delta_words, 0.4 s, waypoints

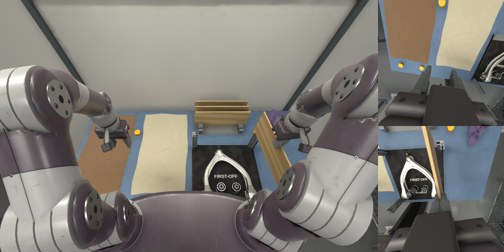R 332 587 315, -1 100 -1, 99 1 14, 5. L -259 603 327, -1 100 -1, 100 1 0, 48. Base. Head 0 56. Camera 887, 0 83 56, 100 0 0

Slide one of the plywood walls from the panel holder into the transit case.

R right 8 down 9 near 19 cw 7 close 5 L right 0 B500500500
